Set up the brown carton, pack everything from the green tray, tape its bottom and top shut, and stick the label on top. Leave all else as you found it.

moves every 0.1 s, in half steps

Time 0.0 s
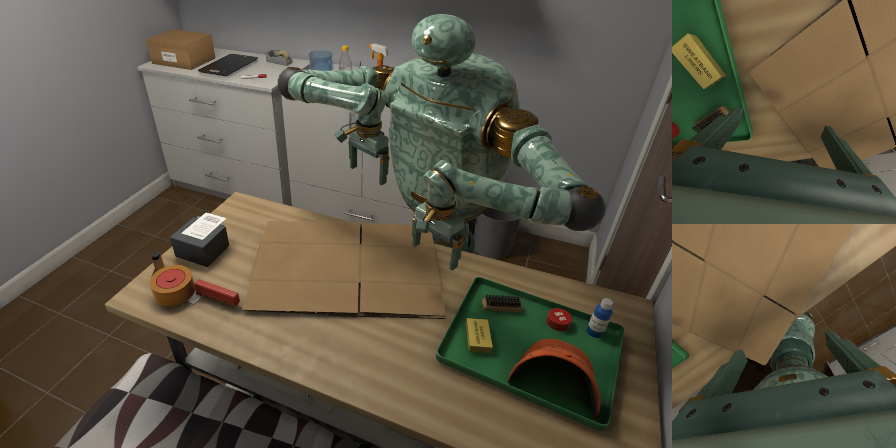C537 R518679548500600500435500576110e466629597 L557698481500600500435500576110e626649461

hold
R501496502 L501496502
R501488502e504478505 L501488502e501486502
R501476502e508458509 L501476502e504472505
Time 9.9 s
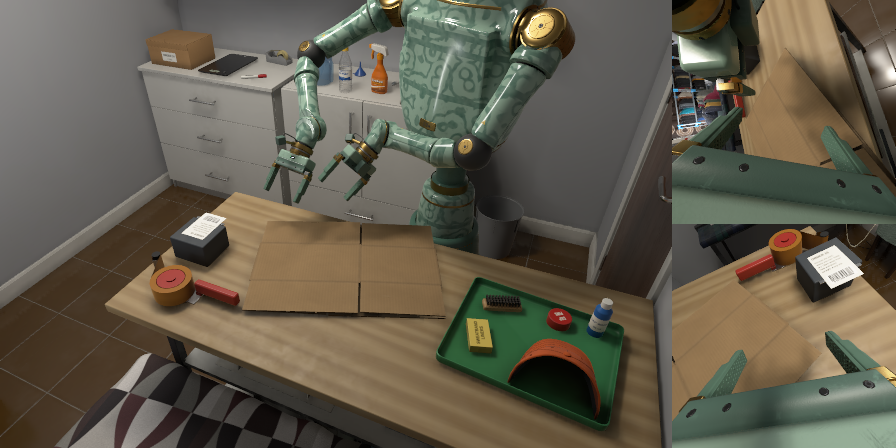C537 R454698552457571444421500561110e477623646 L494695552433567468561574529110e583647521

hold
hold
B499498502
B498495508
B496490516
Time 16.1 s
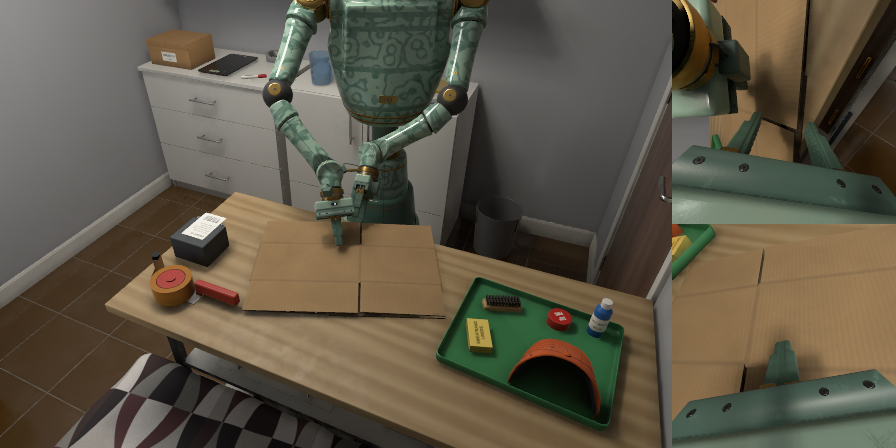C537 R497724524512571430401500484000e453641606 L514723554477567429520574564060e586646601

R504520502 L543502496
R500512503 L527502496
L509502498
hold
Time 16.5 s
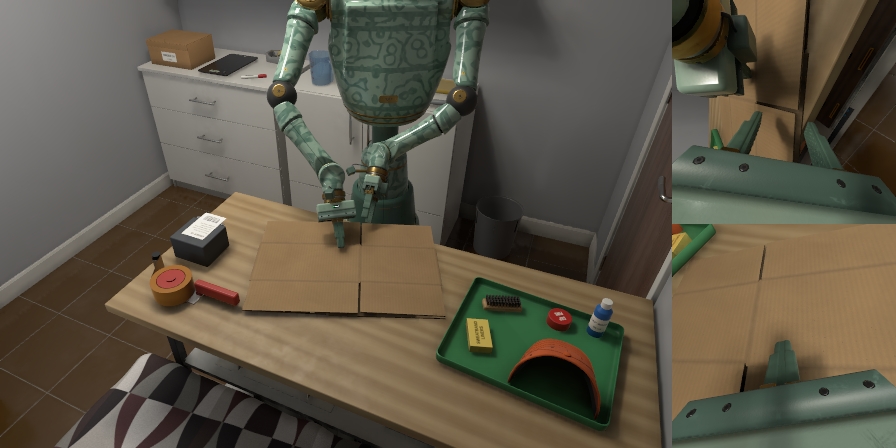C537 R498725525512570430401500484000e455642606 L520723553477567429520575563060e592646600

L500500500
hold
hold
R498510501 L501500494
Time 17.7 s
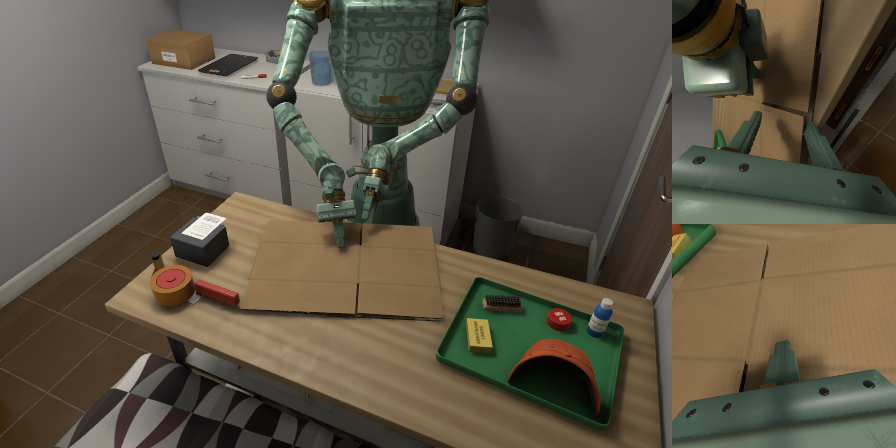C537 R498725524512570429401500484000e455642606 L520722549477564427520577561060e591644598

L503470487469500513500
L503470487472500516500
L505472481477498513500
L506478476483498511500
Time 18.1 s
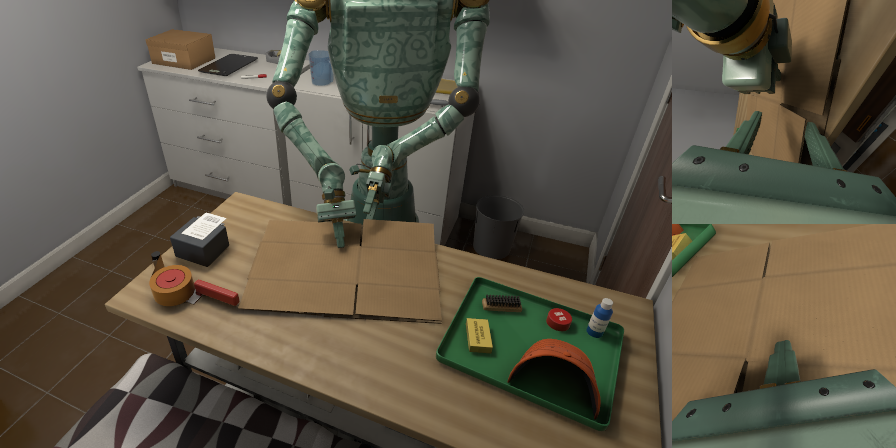C537 R498725524512570429401500484000e455642606 L521716547472547416511588546060e593647600

L505486475488498507486
L503496479491500505500
L501504486495500504476
L502512496
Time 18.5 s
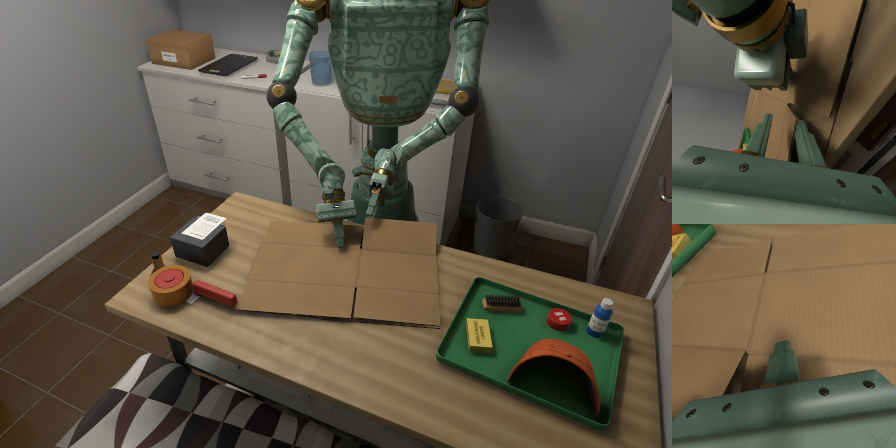C537 R498725524512570429401500484000e455642606 L522715543470541414507591540023e593647601

L500518503498500501477
L502520506
L502518506
L502516506
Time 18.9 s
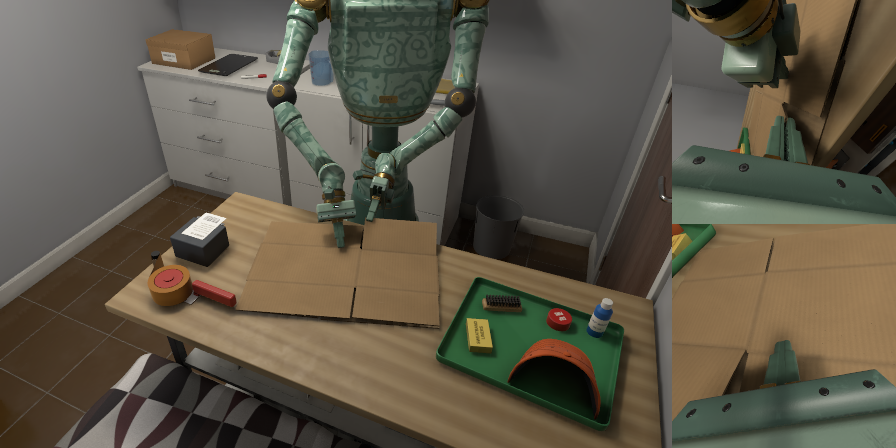C537 R498725524512570429401500484000e455642606 L522718544469538413505592539003e591649603

hold
hold
hold
L502502499505500496510
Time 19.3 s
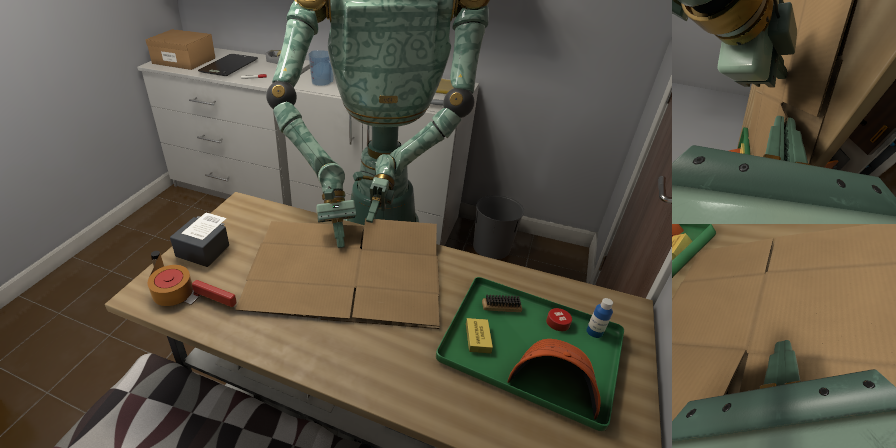C537 R498725524512570429401500484000e455642606 L522719545469537413505592538003e591649604

L502496496505500496517
L502494490503502495500
L500494484502504496500e500486482
L502496477502506499500
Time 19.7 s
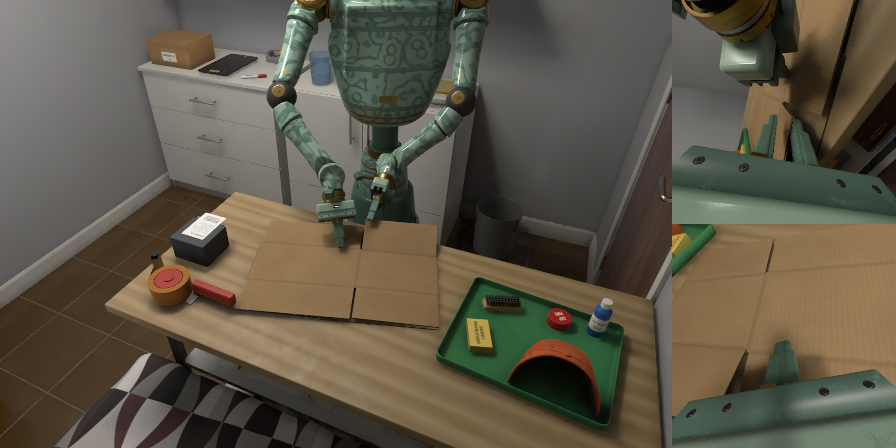C537 R498725524512570429401500484000e455642606 L523718543468540414507592539020e592648602

L503498472502508499493
L504502476500508497500
L504504483499506498487
L504506492
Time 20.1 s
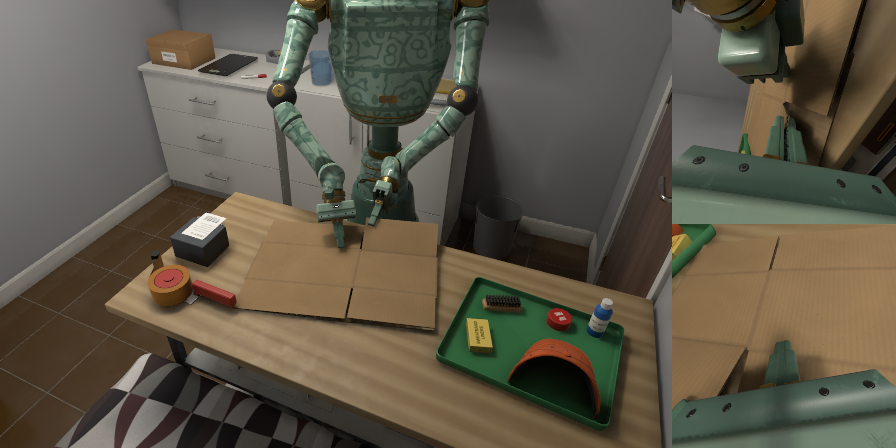C537 R498725524512570429401500484000e455642606 L523718539464539415509592538003e592646599

L502510499
L500510500
hold
hold
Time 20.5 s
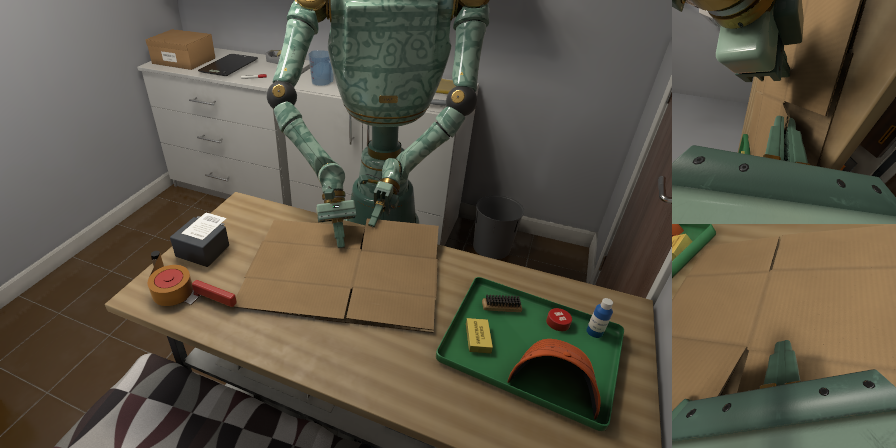C537 R498725524512570429401500484000e455642606 L523719539463537415508592537003e592646600

hold
L498506501503496495500
L495506504503494495500
L495504507505490496500
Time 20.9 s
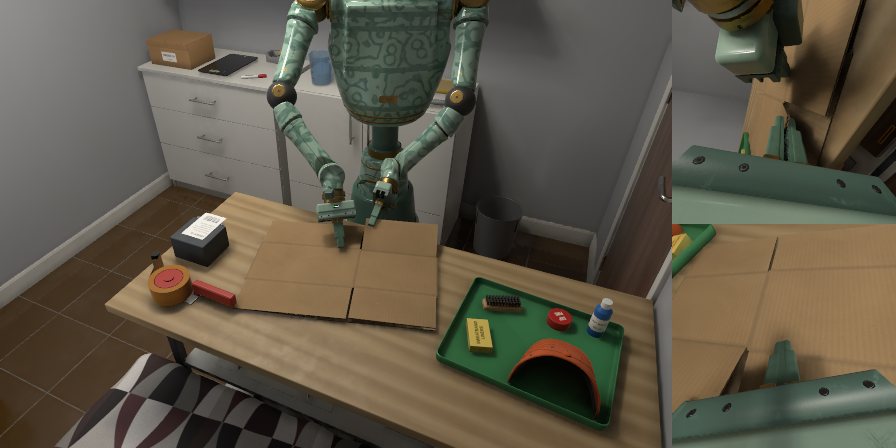C537 R498725524512570429401500484000e455642606 L523719540466537414507592537003e591647601

L495504507506488495500
L494506505503488495500
L494506505503490495500
L494504505505490496500
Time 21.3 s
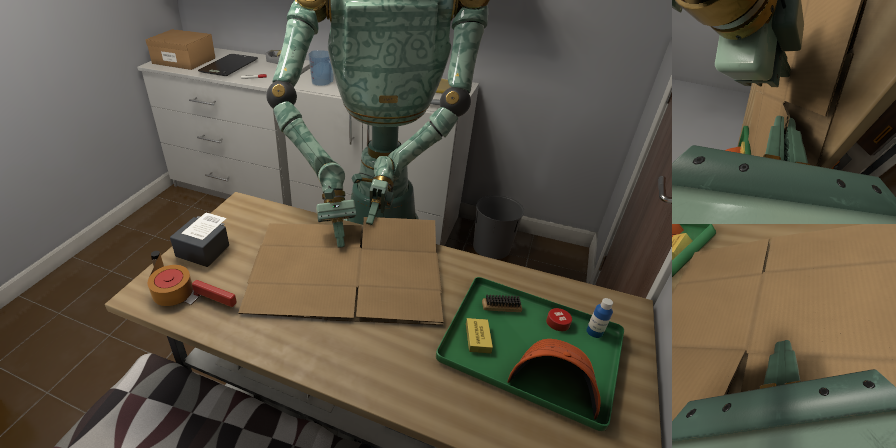C537 R498725525512570429401500484000e455642606 L522719542472538412504592538003e588648604

L495504504505490496500
L496504501
hold
hold
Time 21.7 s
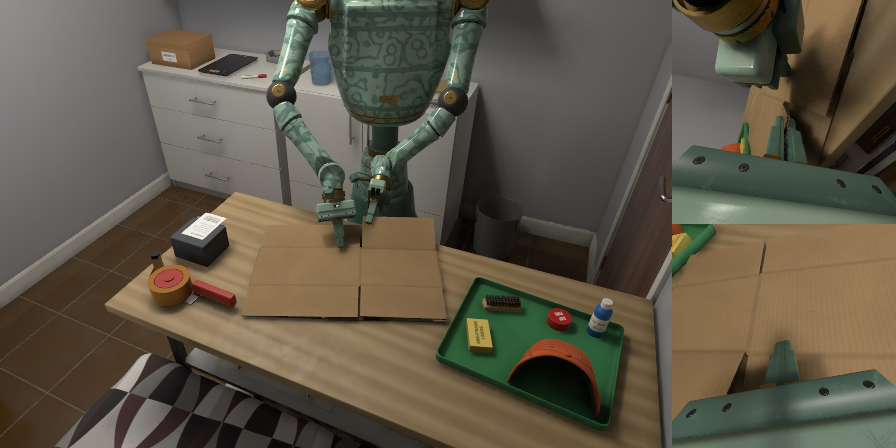C537 R498725525512570430401500484000e455642606 L522719543475538411503592539003e586649605

R489482483498504501500 L503490497502498506500
R479454471494506499500e477478488 L507476499498498517500
R474434475490506498500e459474495 L514462501496498527500
R475434498489506499500e452484511 L517456504494498534500
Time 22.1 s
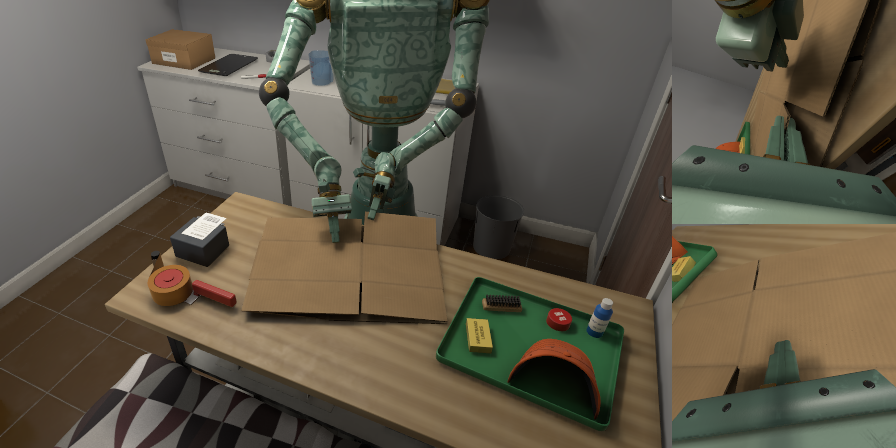C537 R494716521509566426401500487000e450638605 L524714542471533410490592537003e592649603

R473430504486508499500e450488521 L522450505493498539500
R473428504486508499500e453488521 L525448502492496540500
R476424502484508500500e455488521 L531446500492494543500
R480424504483508498500e463488521 L537446501493494548500
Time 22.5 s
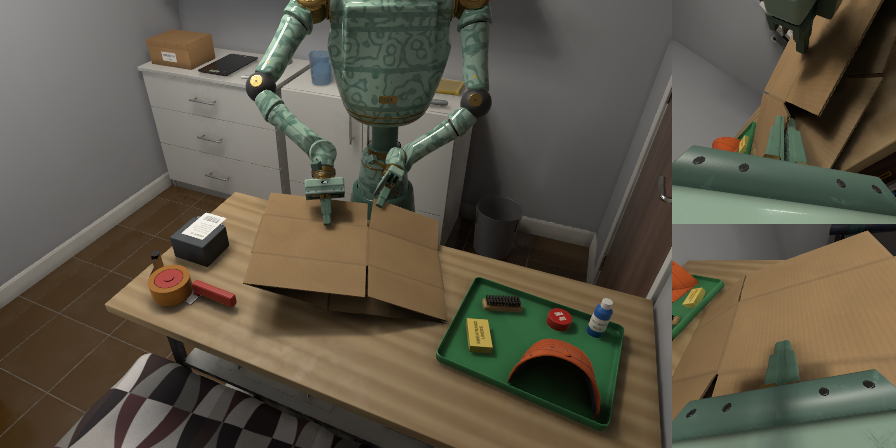C537 R489700521505558419400500493000e440636610 L529702543465517408462587530003e604649603

R485424504483510498500e470490517 L543448501491492549500
R493426504484508500500 L548450502492490550500
R500430503484508500500 L554452499496492552500e547502513
R507434502486508499500 L560454497499494552500e550494510
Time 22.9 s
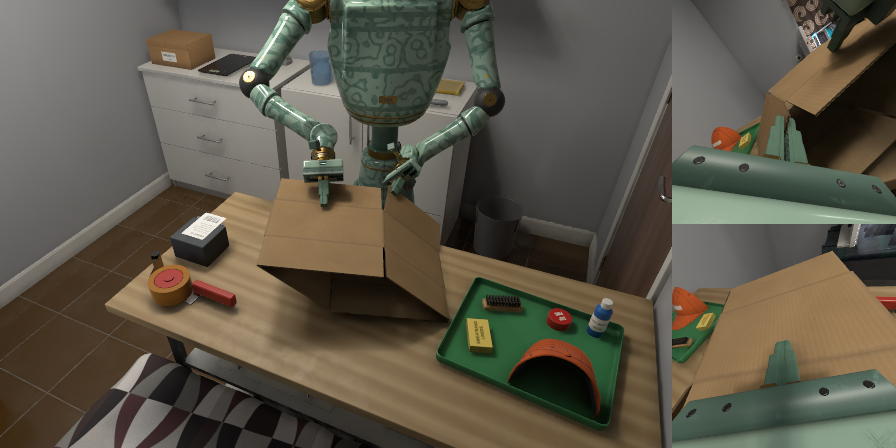C537 R488685522501549413400500499000e435634613 L540691543466500406433570524003e614649605

R517442502487508500500 L567458496502494553500e554494512
R524450501488506502500 L571464495504496551500
R531458500490504500500 L573474494506498552500
R537466501493504501500 L571480495508498550500
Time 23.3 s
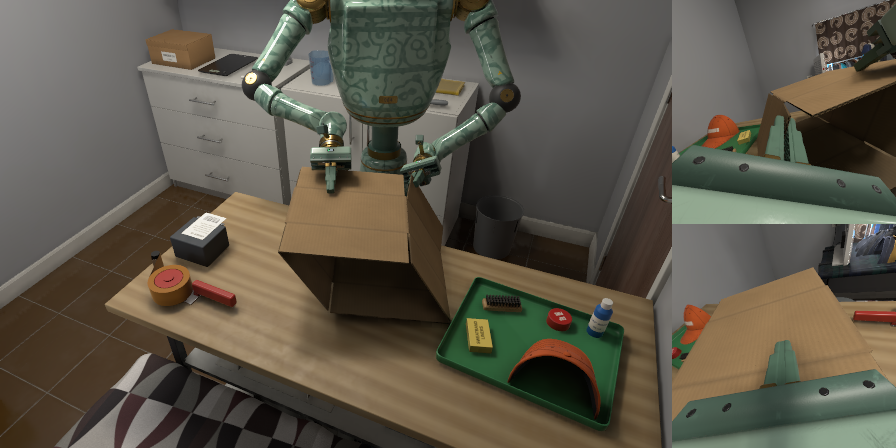C537 R493674522497542409400500503000e436635612 L555683542469488406412542524004e626647608

R538476499494504499500 L571488495508498548500
R543482498496502501500 L569498495507498543500
R540488498e530508486 L564506496509498539500e527494517
R537494495497502500500e528506487 L560512494511498538500
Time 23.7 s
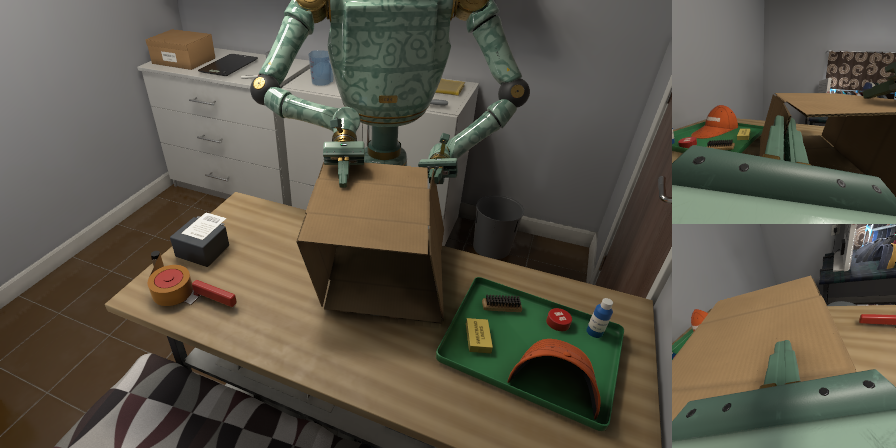C537 R501671522495539408400500505000e443638610 L568680542473480406404515524004e634646612

R533498496 L553518492511498535500
R529502497 L545522494510498528500
R517502496 L528524493511500517500
L509522492
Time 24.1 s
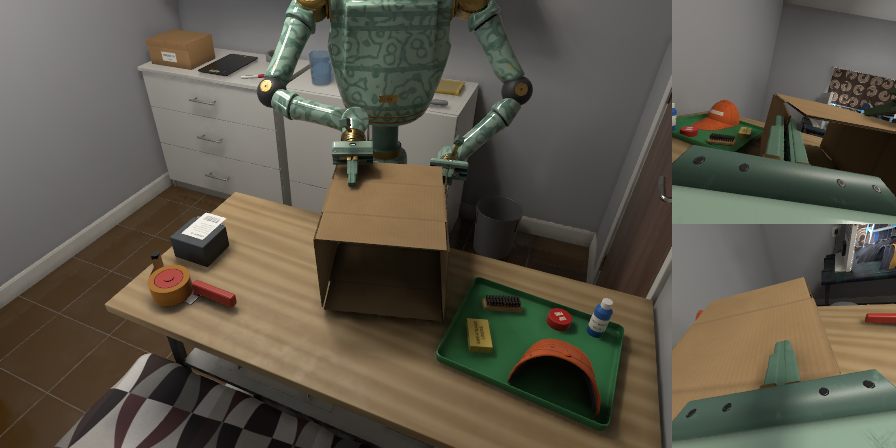C537 R507671522495539408400500506000e448640608 L576680542477476406403501524004e637645615

L501522494511500504500
R499502496
hold
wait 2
R499502493
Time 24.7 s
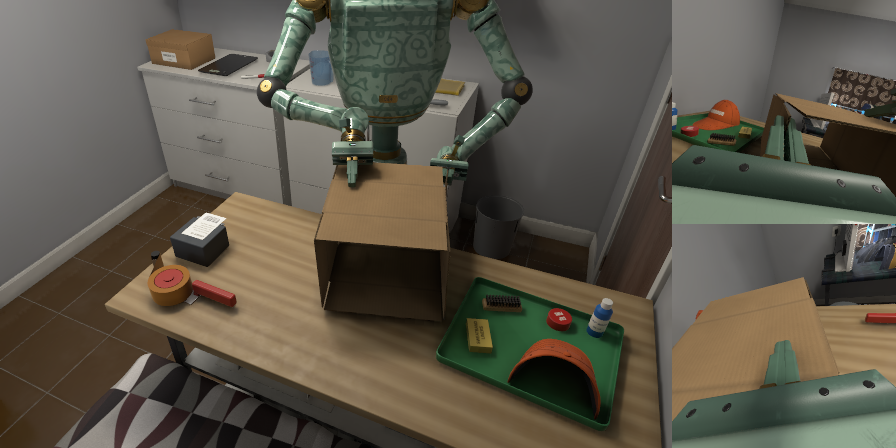C537 R506671522495539408400500506000e448640608 L576680542477476406403500523004e638645615

hold
R499502493
hold
hold
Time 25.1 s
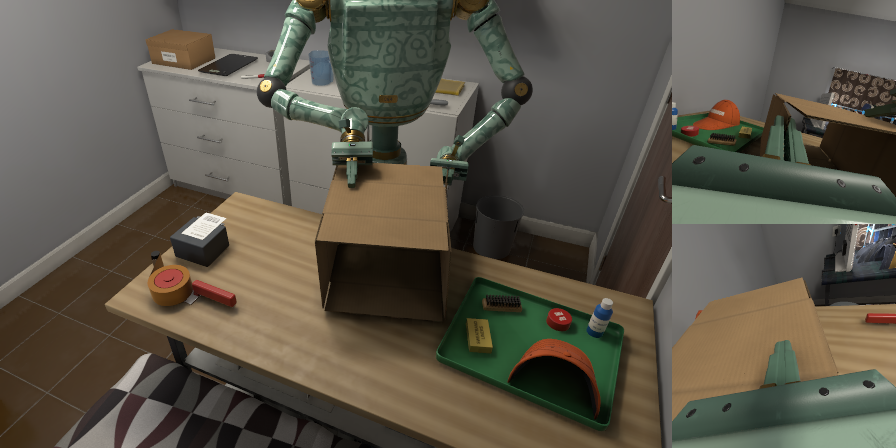C537 R506671522495539408400500505000e448640608 L576680542477476406403500523004e637645615

R500500513500500500510 L501522494511502504500
R502496534498502501516 L503524495511502507500
R501490564496502501500e485520536 L508524494512502508500
R499486589490504500518e478524549 L509524492512502508500
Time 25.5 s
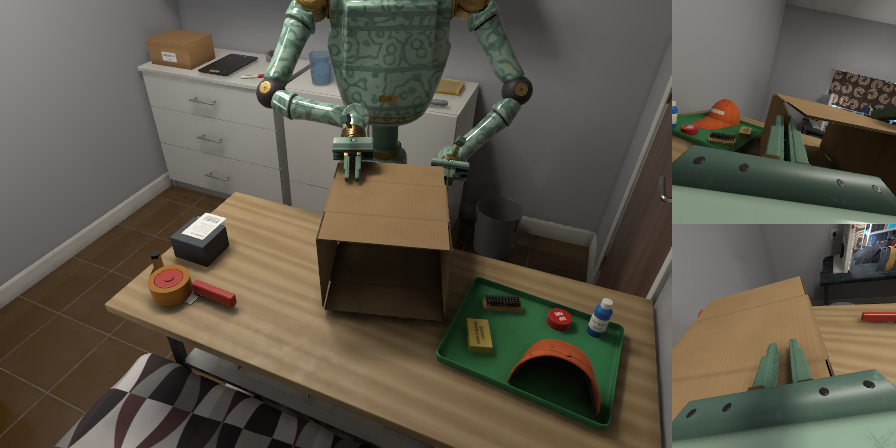C537 R507669530494537407400500506016e446642613 L577680542478476406403498523004e638645615

R493492602483502501500e474526563 L506524492512502508500
R489504603476500502521e473524571 L505524493
R482516598470500501500e473520571
R479528587463498502505e478516565 L498524494511500504500
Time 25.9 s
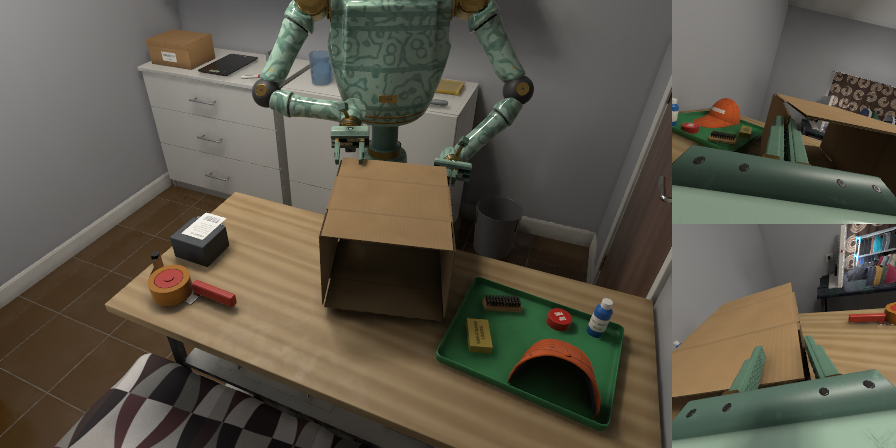C537 R504669552493521403400500507055e440647627 L578680541478475406403496524004e639645616

R480546563459498503500e496518552
R483562540454500504500e521524537
R488570510456500503500e547532519
R491568486460502502500e563534505
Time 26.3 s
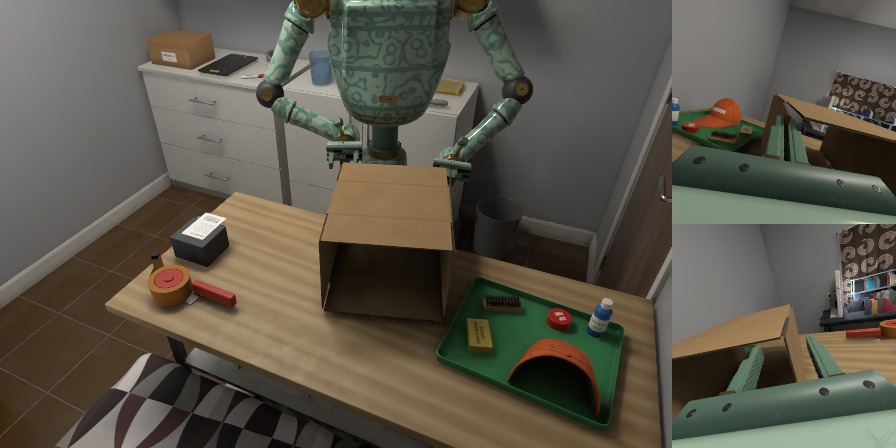C537 R501680562494488401400500506060e444652635 L578680541479475405403495523004e638645616

R492548465473504502500
R492528452486506501500
R490514441496508501500
R492506440500508500460
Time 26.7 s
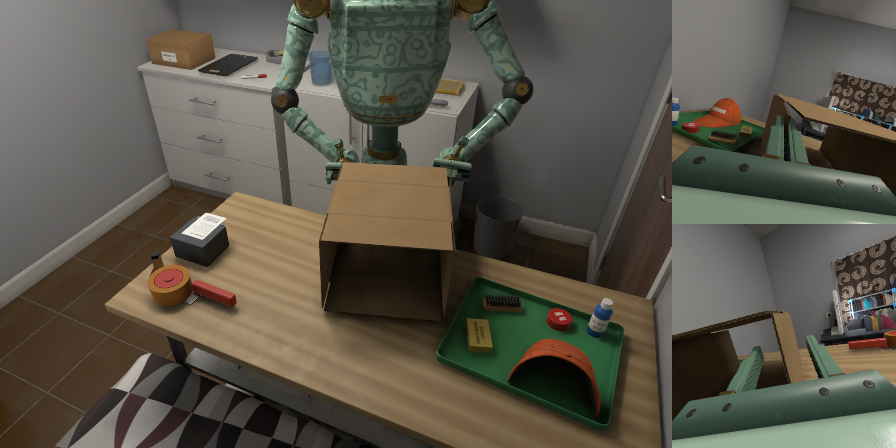C537 R499687554491473404400500509060e455656632 L578680541479475405403495523004e638645616

R495502460502506499460
R498502481503502500460
R501502494503500500480
L498522494
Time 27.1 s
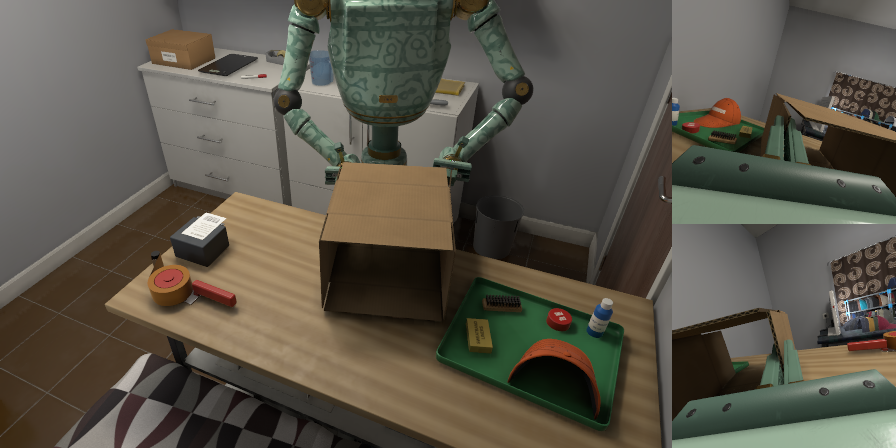C537 R498687549489474404401499512003e457656629 L578680541479475405403495523004e638645616

R502502496
hold
hold
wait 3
R502496496 L499516496
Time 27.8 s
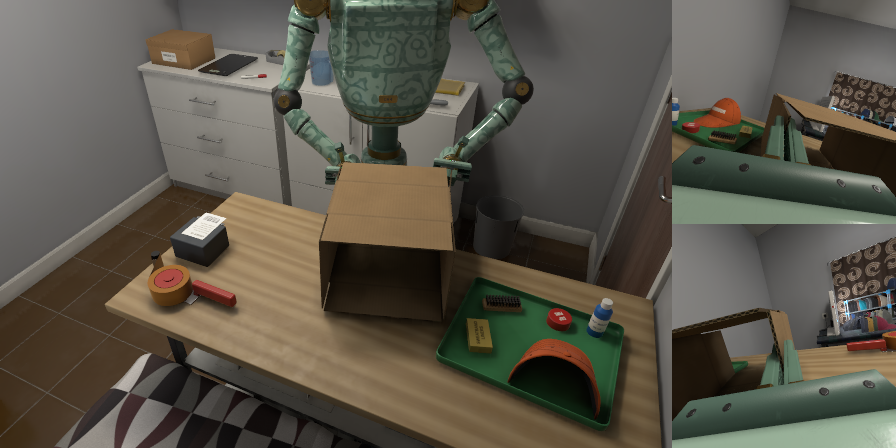C537 R498687549488474404401499512003e457656629 L578680541479475405403495523004e638645616

R502488496 L499506496508502504500
R500476497 L499488498507502502500
R500466500497500497500 L497468503501502502500
R500460503 L498454507497500503500
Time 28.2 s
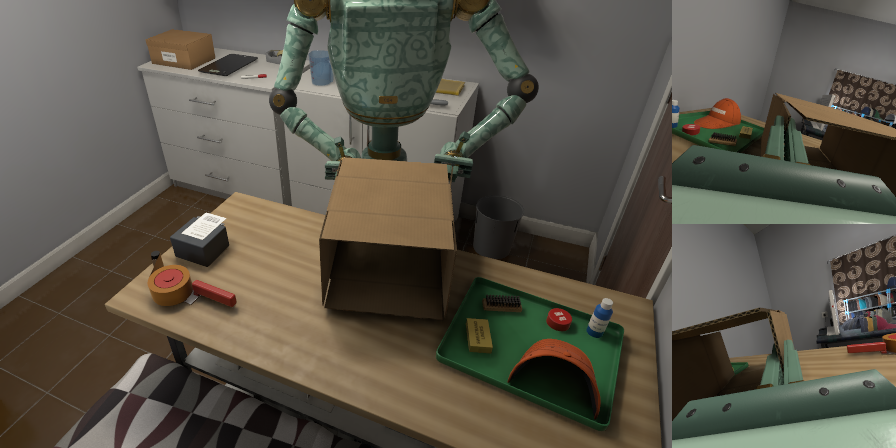C537 R498682548488476404401499513003e453655629 L578675541478477405403496523003e641643616

R500464503493498498500e485490491 L499456506495500504500
R500472500494498499500 L500466503
R500484500 L500478500497500505500
R501492502 L500490500
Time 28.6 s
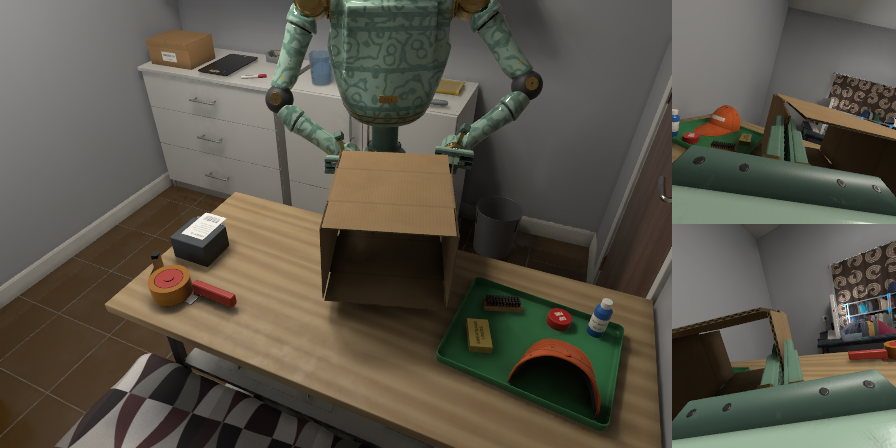C537 R498677548488474404401499512003e450653628 L579670541479476405403497523003e644641616

R501496502
L498496501
hold
hold
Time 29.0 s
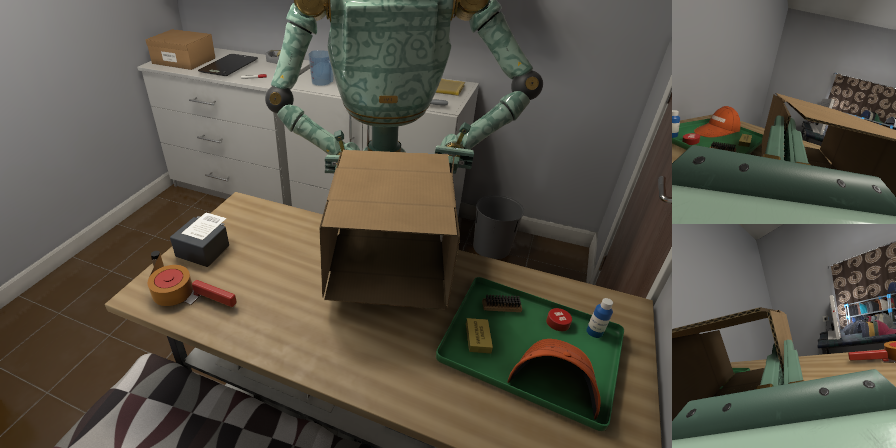C537 R498677548488474404401499512003e450653628 L579669541479475405403497522003e644641616

B502500500
B507499500
B512499500
B516498501
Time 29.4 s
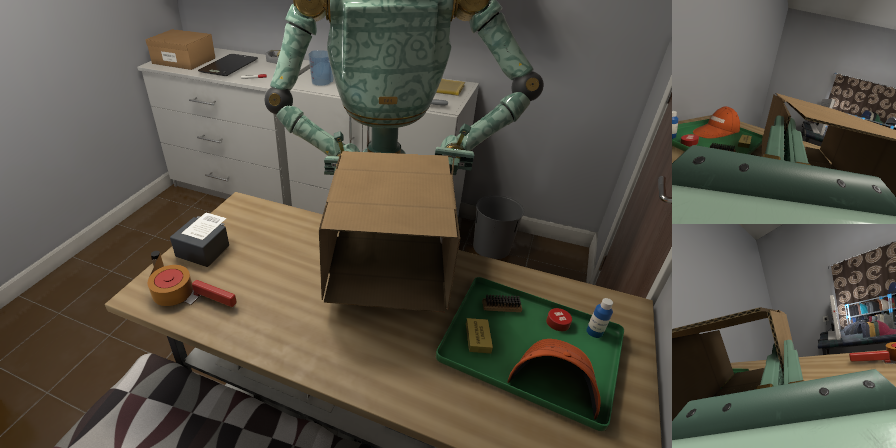C537 R498677545488474404401499512003e450653626 L578669538479475405403497522003e644641613

B520498501
B524498501
B527498500
B529497500
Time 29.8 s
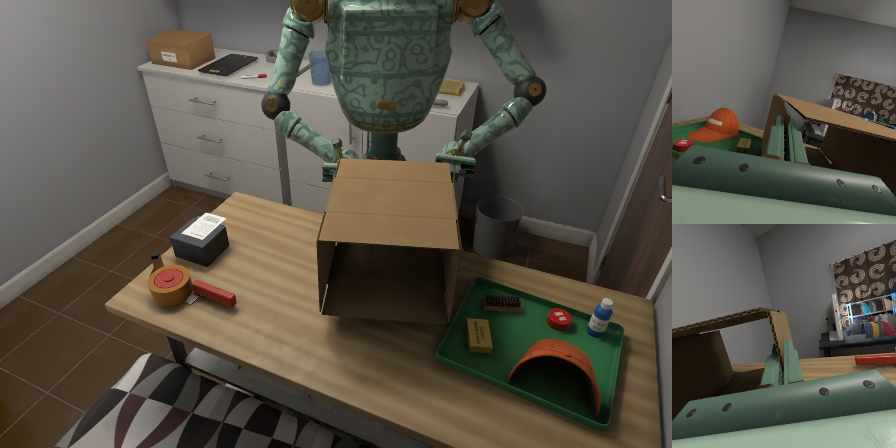C537 R497677534488474404401499512003e449653616 L577669528479475405403497522003e643641604

B531496501
B532496501
B533497501
B532497501
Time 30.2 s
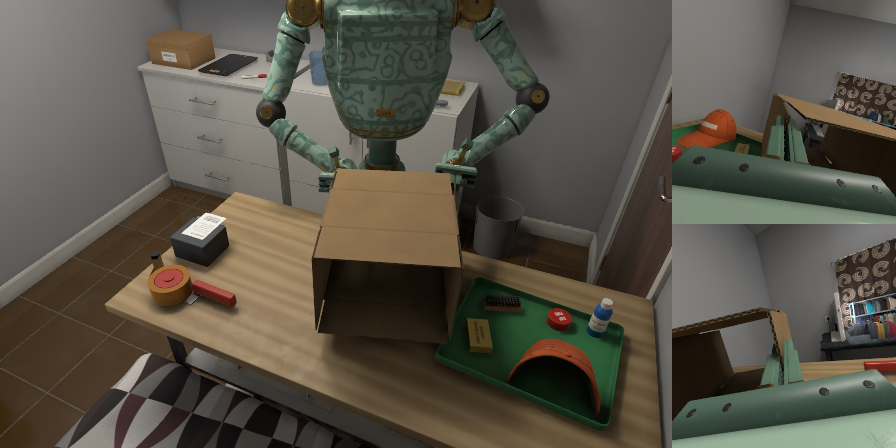C537 R495677520489474404401499512003e447653602 L575669514479475405402497522003e641641590

B531497501
B529497501
B526498501
B522498501
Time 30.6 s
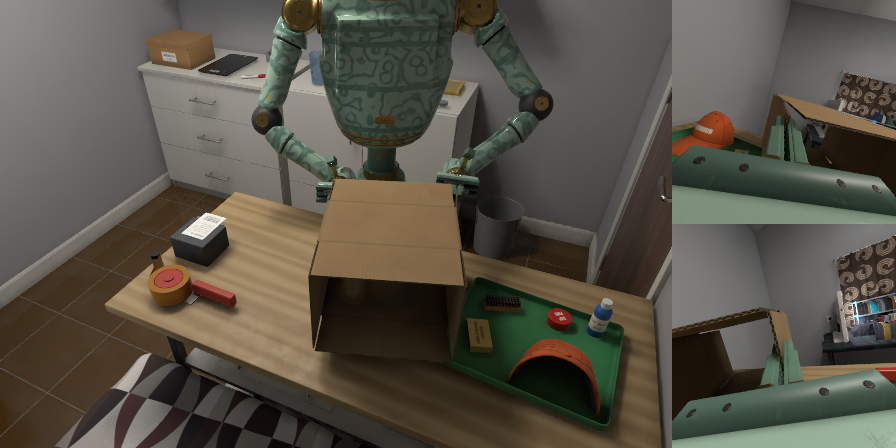C537 R493677508489474404401499512003e445653589 L574669502480475405402497522003e639641578

B519498500
L500498503498502504500 B515498500
B510499500
B505500500
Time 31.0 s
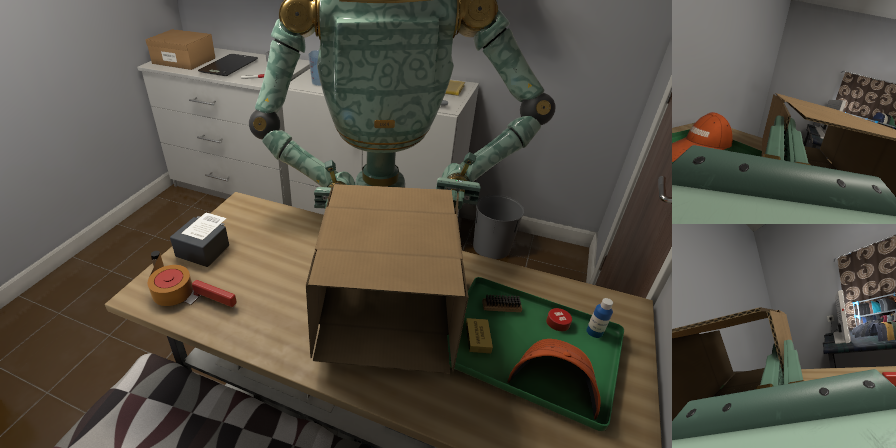C537 R492677502489474404401499512003e444653583 L573670496479475405402497522003e638641572

hold
hold
hold
hold
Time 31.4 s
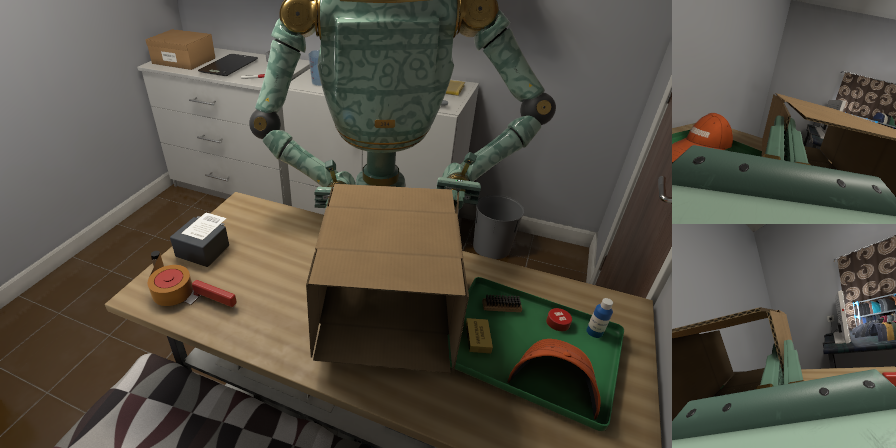C537 R493677502489474404401499512003e444653582 L573669496479475405402497522003e638641571

hold
hold
hold
R500482500504500499500 L500482497506500501500
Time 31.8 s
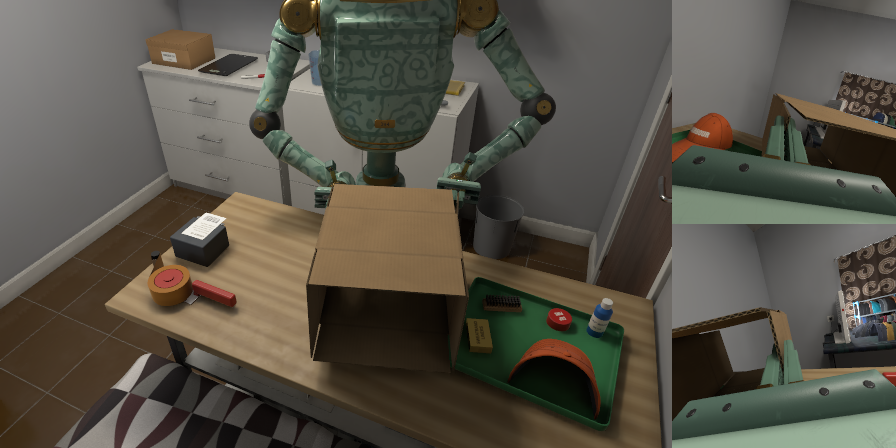C537 R493677502489474404401499512003e444653582 L573669496479476405402498522003e638641571

R502462499513498497500 L501462492513500500500
R499434496521498493500 L500430487523500502500
R498412494528498493500e444464489 L496406485529500504500e545444486
R492396491535498492500e445458483 L492392484537498503500e538440477
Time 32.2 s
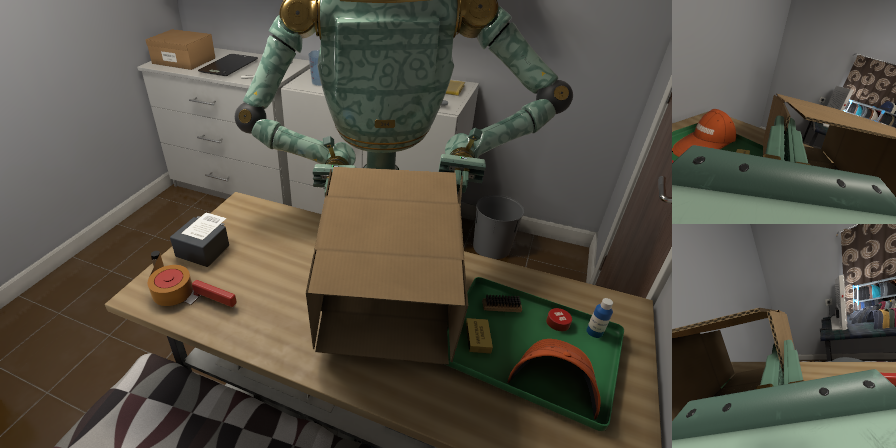C537 R492662501489497401401498511003e434647581 L573654493480498402402496520003e647632569

R488398489536498491500e453460481 L486396483538498502500e521448469
R484406484536496491500e468464477 L482404478538496502500e507454461
R486414480538496492500e481468471 L484416474540496501500e492456450
R487426477539498491500e497474461 L483430470541496500500e480456441
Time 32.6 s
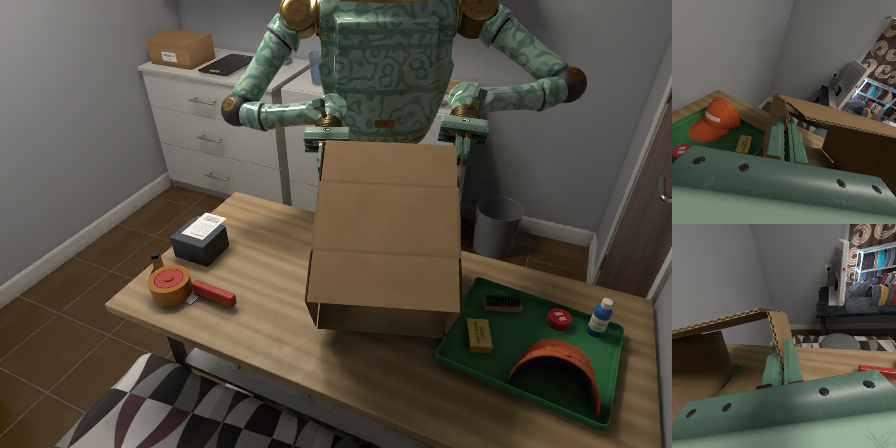C537 R489643497491529405400499509003e427639576 L569635489482530406402493517003e649620560

R487436475542498491500e509476454 L483440467544496500500
R487450472542498491500e516476450 L485454463544494500500
R489462471542498494500e521474447 L485466460544494500500
R489474468542498494500 L487480459544492500500
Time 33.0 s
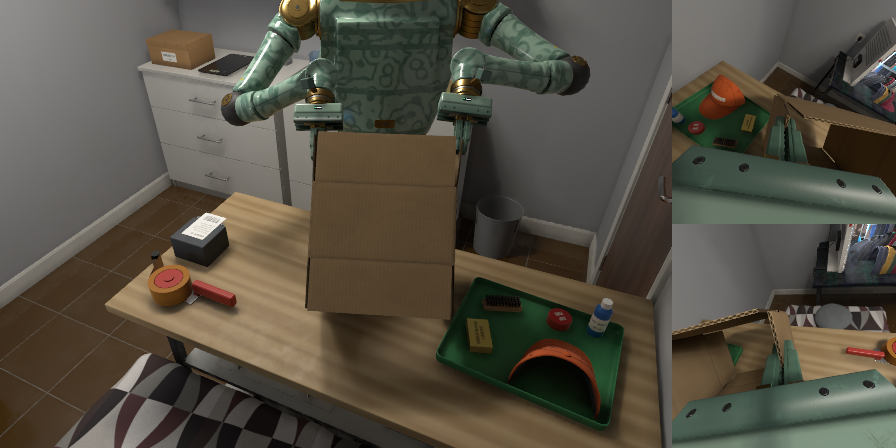C537 R486633491494560420400500507003e430634565 L566626481485561422401491512003e642609547

R490482466543498493500 L487488459544492500500
R490494466542498494500 L487502459543492498500
R490504466543498496500 L488514461543492498500
R490514466545498494500 L489526462544492500500
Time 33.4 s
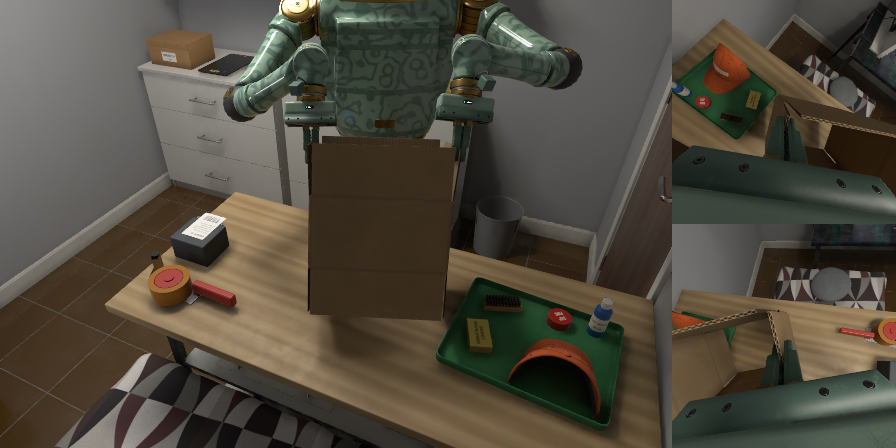C537 R483633483498584446400500505003e435625553 L563627473488584447401490506003e631601537

R490522466545500494500 L491532461544492500500
R493526469540500495500 L491536464540492498500
R496528473536500496500 L493536469534492498500
R496528483524500498500 L496532480523494499500
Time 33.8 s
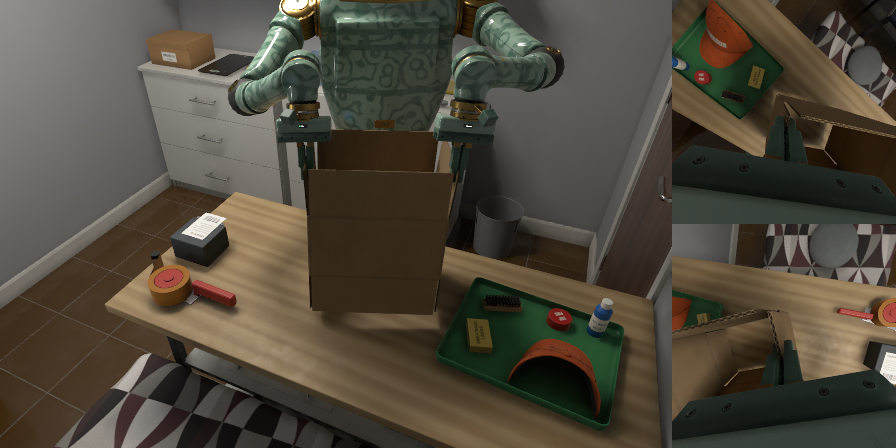C537 R481639476500596473400501504003e441617545 L561635466490596475400490502003e618598530

R498528491513500497500 L498530488513494500500
R502528499506502498500 L500530497
R501526502 L500528500
R501518504 L500516500
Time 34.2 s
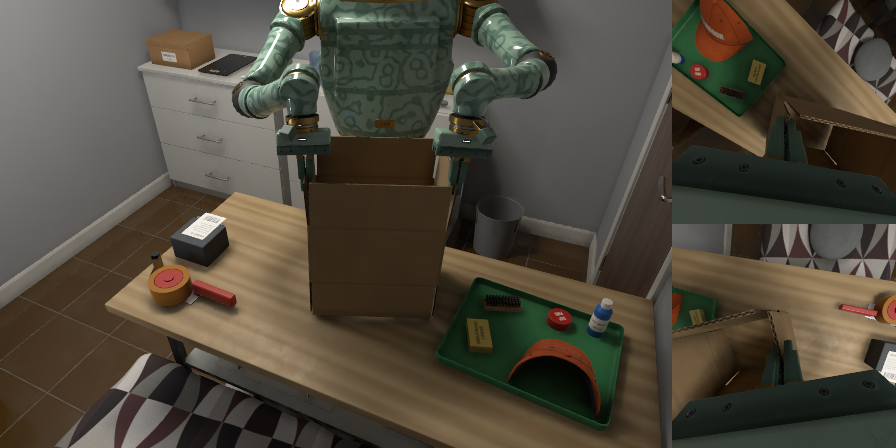C537 R481645476500597476400501503003e443619544 L561642465491597478400491501003e614600529

L500504500
R501500502
hold
R501500502 L498500501500496500500
R498502501 L493500501498498491500
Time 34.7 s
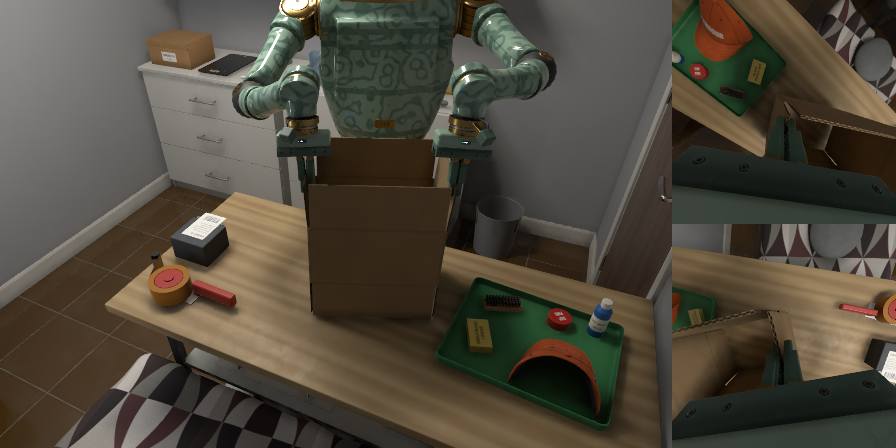C537 R481645476500597477400501503003e443619544 L560642465491597479400491501003e613600529

R496504501500502497500 L481500502496498480500
R491506502499502496500 L464502501492502462500
R488508502501502494500 L453504500489504449500
R491506502 L446510501488504445500
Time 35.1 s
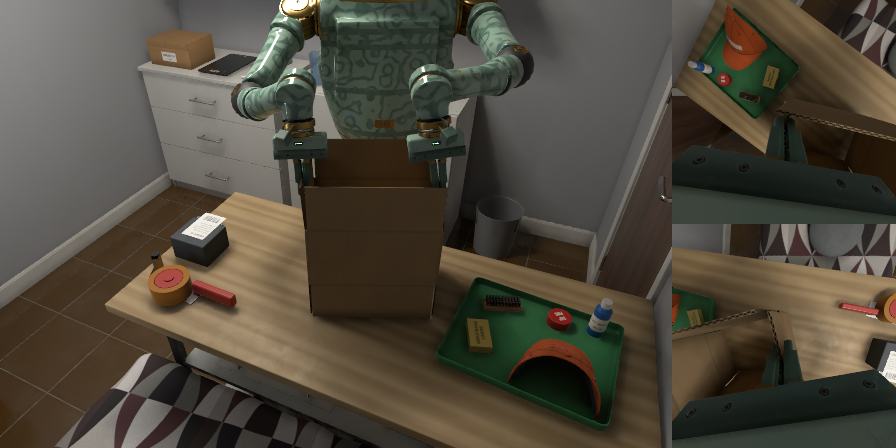C537 R478647476502597477400503505003e442620545 L552642465520595477402521504003e599596526

R496504501499500496500 L445518499489504449519
R503500500 L442526502490502469500
L436536504492500494535
L434542508497500513500
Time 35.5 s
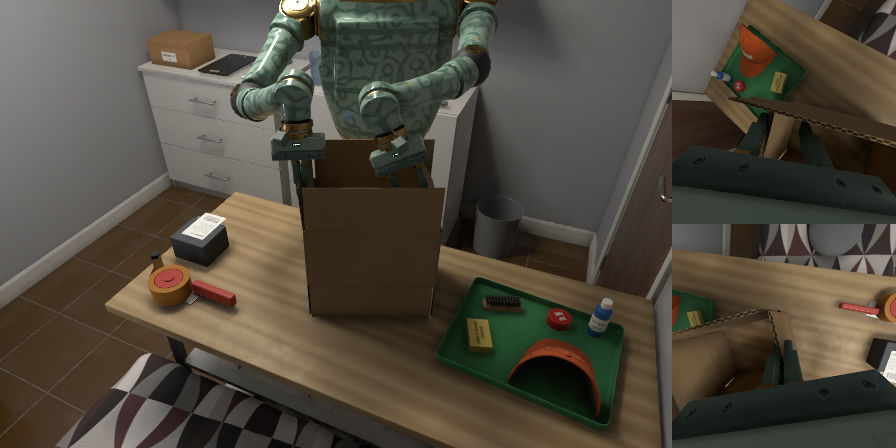C537 R478647476502597476400503505003e442620546 L540648466537589473408539503043e575596528

L433550514500502526516
L437554518506500539500
R506500501500498497510 L444556520513498547500
R514500501499498498505 L459548516513500544500
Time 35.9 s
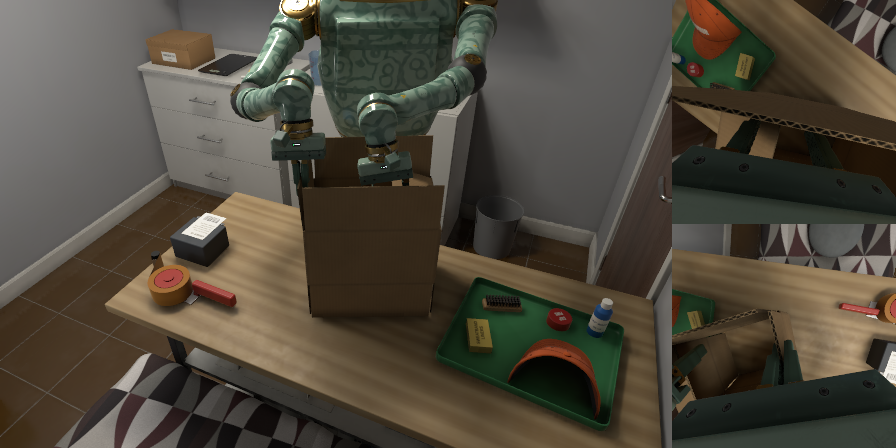C537 R479647476502597476400504505013e442621546 L528658470513597479401514503060e574601529

R524502501499498498522 L472540513511500538500
R544504500497498497500e526512494 L486532509506500523500
R564508496497498490518e535518495 L495528504506500511500
R574512496497500468500e526530507
